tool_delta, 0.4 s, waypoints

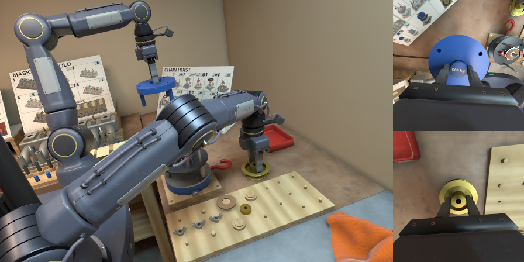R 122 497 677, 0 100 0, 29 0 -96, 36. L -189 212 893, 0 100 0, 28 0 -96, 43. Base. Camera 525, -7 45 89, 99 16 0

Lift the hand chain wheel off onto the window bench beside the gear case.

R499500500500499500515 L500500498500500500490 B500500500
